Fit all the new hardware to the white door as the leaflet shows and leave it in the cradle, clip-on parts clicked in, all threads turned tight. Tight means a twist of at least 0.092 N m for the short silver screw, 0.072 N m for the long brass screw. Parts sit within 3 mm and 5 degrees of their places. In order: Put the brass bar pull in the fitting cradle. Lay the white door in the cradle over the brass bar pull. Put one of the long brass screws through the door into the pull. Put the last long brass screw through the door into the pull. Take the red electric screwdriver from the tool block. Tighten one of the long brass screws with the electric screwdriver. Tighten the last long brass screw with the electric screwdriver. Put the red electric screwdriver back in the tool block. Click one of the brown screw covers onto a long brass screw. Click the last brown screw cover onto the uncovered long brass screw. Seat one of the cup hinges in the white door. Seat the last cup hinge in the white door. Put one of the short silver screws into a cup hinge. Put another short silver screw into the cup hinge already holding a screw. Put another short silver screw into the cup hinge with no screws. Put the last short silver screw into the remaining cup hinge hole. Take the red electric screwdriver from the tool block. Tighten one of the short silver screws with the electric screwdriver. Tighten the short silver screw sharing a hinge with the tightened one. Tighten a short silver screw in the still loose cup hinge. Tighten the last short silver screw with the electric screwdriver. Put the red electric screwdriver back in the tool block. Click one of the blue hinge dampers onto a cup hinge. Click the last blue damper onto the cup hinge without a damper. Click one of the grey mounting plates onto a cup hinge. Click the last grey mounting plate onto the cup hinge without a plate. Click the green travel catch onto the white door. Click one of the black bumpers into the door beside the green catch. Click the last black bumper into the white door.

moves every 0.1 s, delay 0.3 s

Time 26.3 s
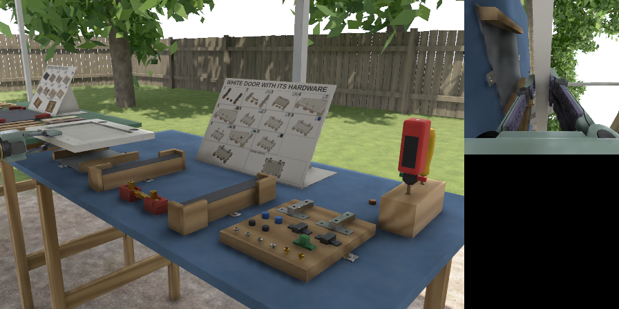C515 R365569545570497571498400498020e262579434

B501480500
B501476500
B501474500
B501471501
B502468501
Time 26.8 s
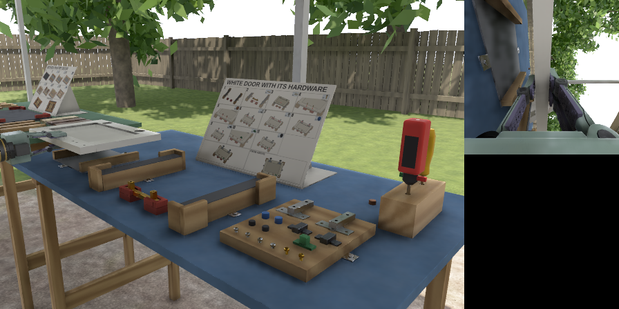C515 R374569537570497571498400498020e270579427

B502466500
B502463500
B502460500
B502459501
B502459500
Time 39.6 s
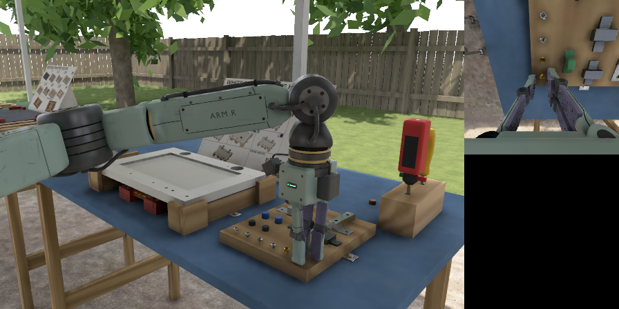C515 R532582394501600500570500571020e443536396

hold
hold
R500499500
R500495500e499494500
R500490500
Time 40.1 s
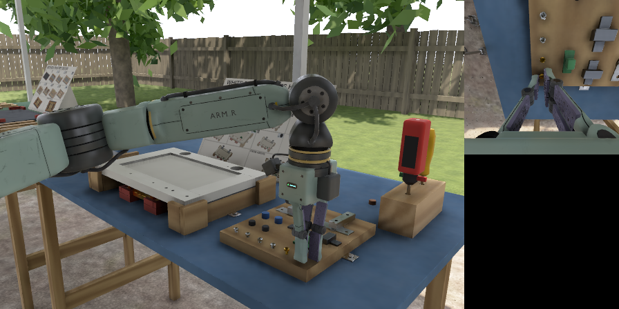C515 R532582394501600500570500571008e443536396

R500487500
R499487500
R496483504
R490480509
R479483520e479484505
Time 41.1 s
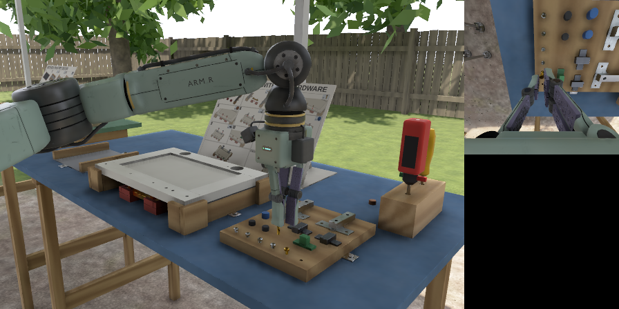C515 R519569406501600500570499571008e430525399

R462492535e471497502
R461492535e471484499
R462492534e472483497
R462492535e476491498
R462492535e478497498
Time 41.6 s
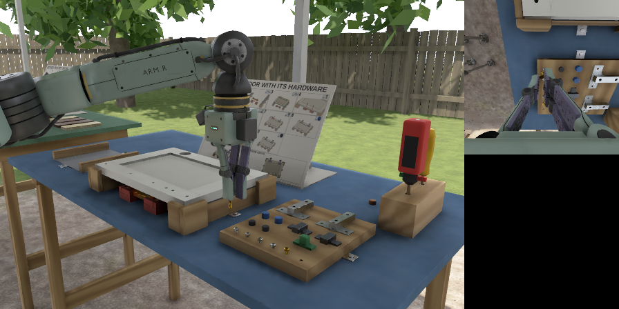C515 R498564424501600500570500571008e413522400

R463492534e481498498
R462492534e483498498
R462492534e486497498
R462493534e488498498
R464494533e490497497
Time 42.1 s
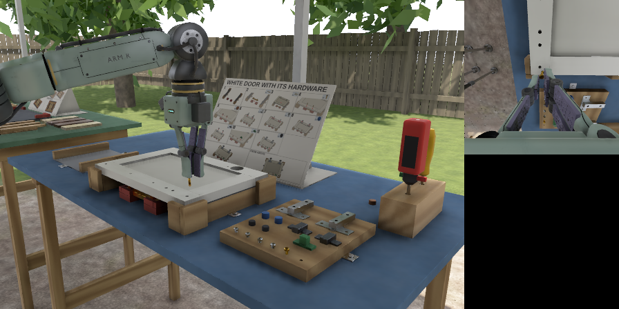C515 R475560445501600500570500571008e401520399

R470502528
R478510520
R487518512
R495519505
R499513501
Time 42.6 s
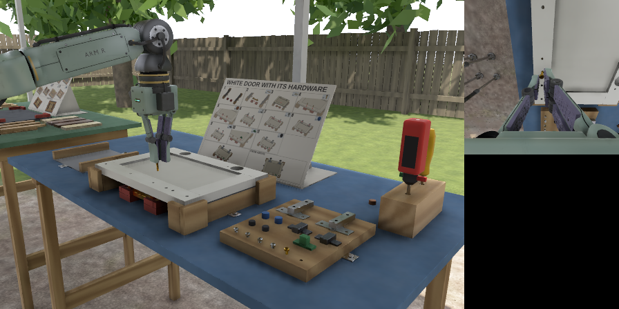C515 R460560459500600500570500571008e396520398

hold
hold
hold
hold
hold
hold
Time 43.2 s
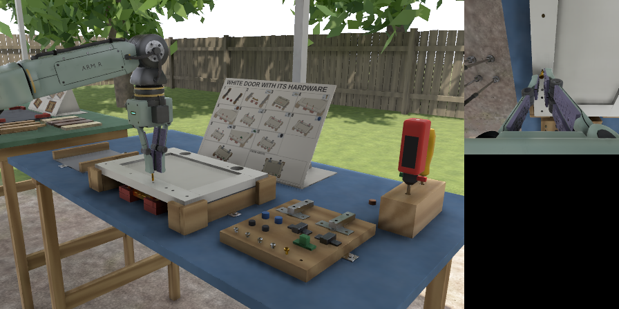C515 R458565460500600500570500571008e395523398

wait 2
R500501501
R500502501
R500503500
R500504500
R500505500
R500506500
R500506500
R500506500
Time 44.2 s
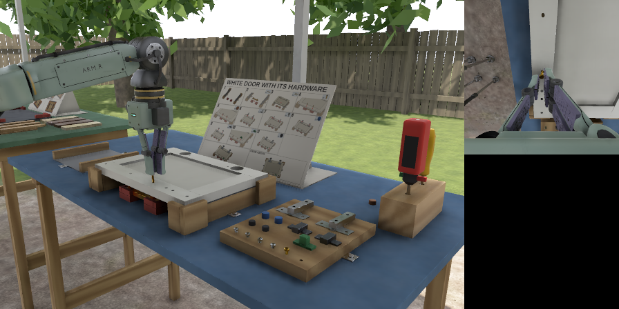C515 R458567460500600500570500571008e395524399

R500505500
R500505500e499499500
R500505500
R500505500
R500504500
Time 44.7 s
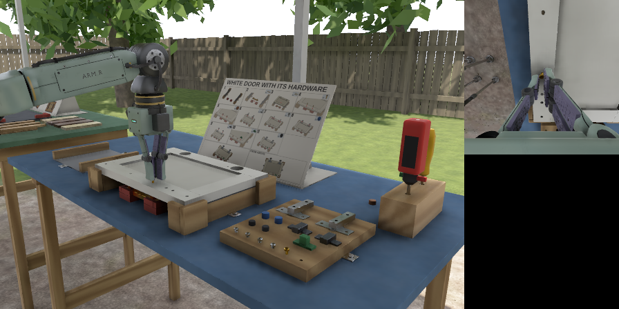C515 R458570460500600500570500571008e394525399

hold
hold
R500501500500500500511
hold
hold
hold
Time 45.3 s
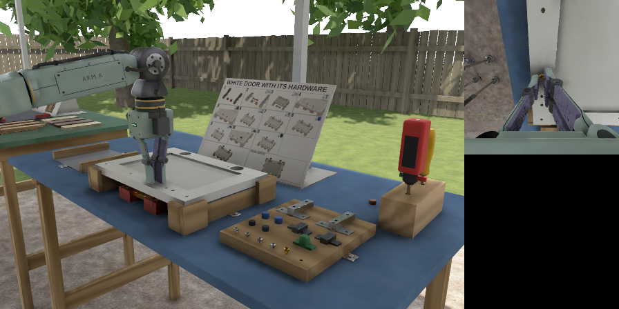C515 R458571460500600500570500571008e394526399

hold
hold
R500495500
R500487500
R502481498
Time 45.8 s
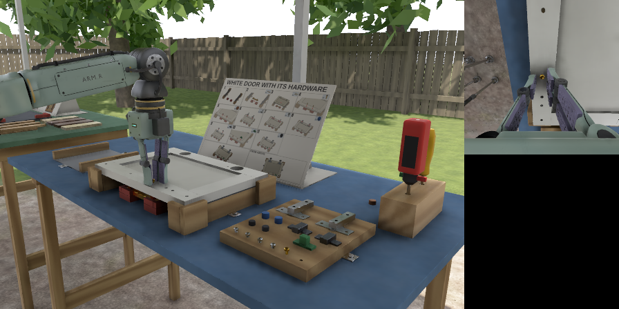C515 R458571460500600500570500571019e394526399

R506477495
R515483487
R526496477e506495500
R535505469e508498501
R538508465e511501502
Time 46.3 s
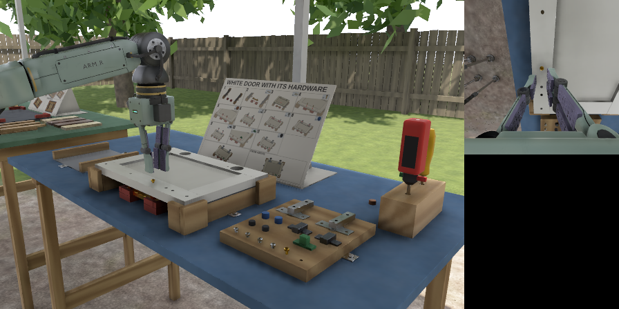C515 R461563458500600500570500571019e396522398

R538509466e513503502
R537509466e516504503
R537509466e518504503
R538509465e520502502
R538509466
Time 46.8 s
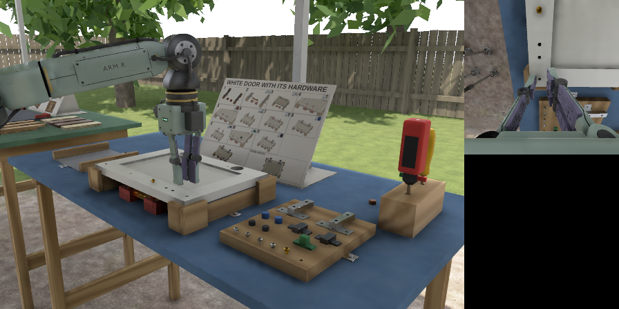C515 R481566440500600501570500571019e402522399

R538509467
R537508467e526502500
R537509466e528501499
R538509465e531503498
R537509466e532504497
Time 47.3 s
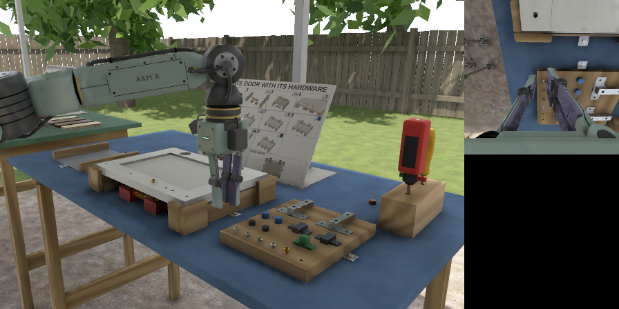C515 R502571421500600500570500571019e415524400

R537509467e533502495
R535509469
R526511476
R515516486
R506515495
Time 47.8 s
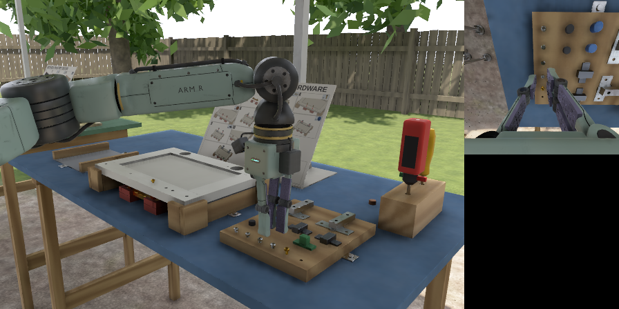C515 R523576403500600500570500571019e433525398

hold
R500501500
hold
hold
hold
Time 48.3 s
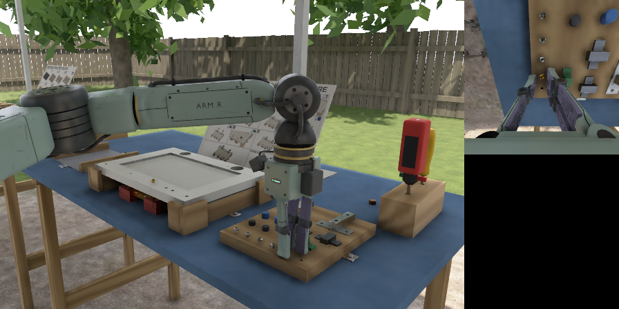C515 R527582399500600500570500571019e437529397

hold
hold
hold
hold
R500500500500500500481
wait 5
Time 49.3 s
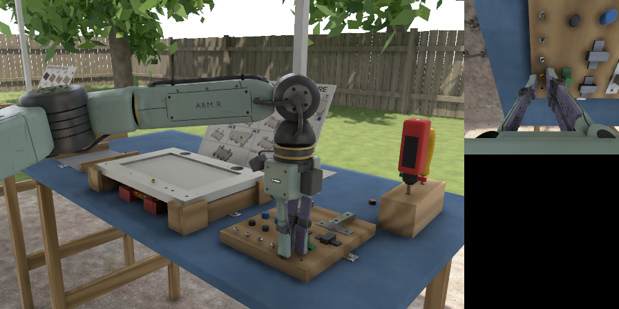C515 R527582399500600500570500571009e436529397

hold
hold
R500497500
R500492500
R500488500
R500488500
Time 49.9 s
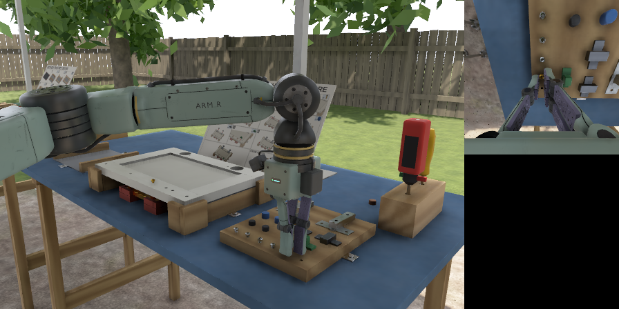C515 R527581399500600500570500571008e436528397

R499484501e501488498
R497477503
R488475511
R474480524
R465486533e469494506
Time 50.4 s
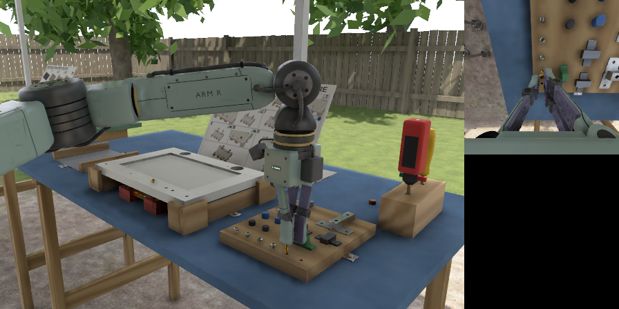C515 R526574399500600500570500571008e436523397

R462492535e466494505
R461494536
R459495537
R459495537e471500502
R460495537e472498500
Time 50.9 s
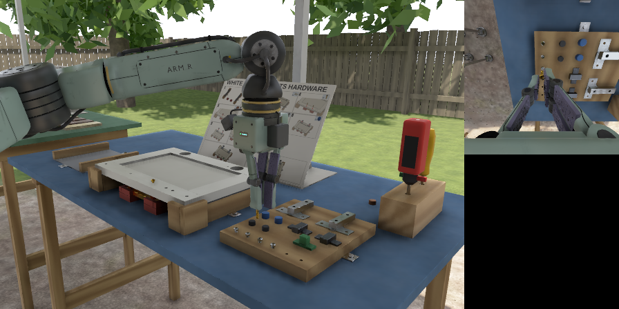C515 R510565414501600500570499571008e421521399

R461495536e475497499
R461495536
R460495537
R461495536e483498498
R459495537e485496498
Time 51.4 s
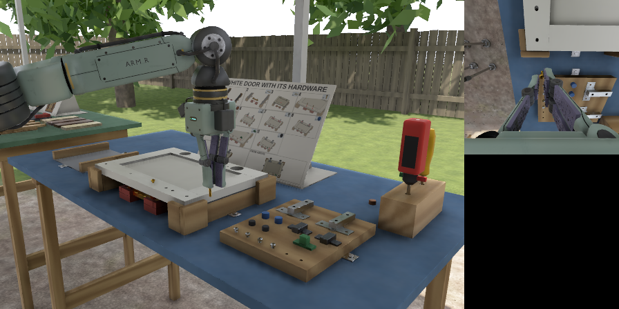C515 R488562434500600500570500571008e406521399

R460494537e489497498
R461495537e492498498
R460495537e495498499
R460494537e499497499
R459494537e504496500
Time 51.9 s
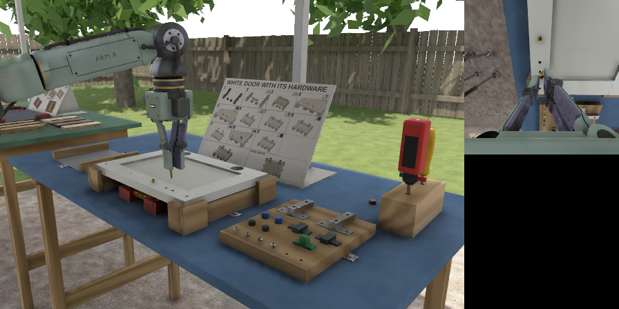C515 R466560454501600499570500571008e398520398

R465499532e507498501
R471506528
R481514519501501501500
R491520509
R497518503
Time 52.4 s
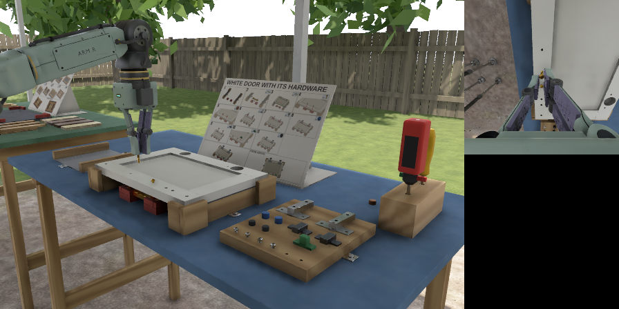C515 R444558475501600499570500571008e401519399

R500509501
hold
hold
hold
hold
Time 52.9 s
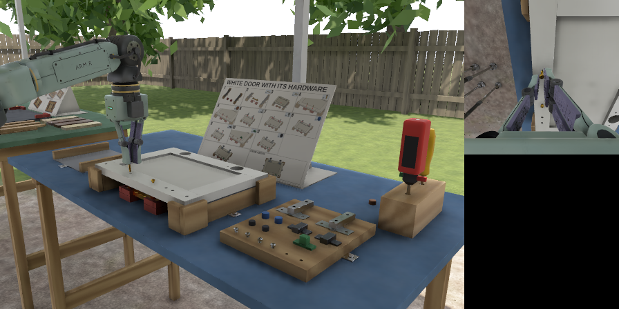C515 R441565477500600500571500571008e400523399

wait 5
R500501500
R499503501500499500500
R499505501
R500505500
R500505500
R500505500
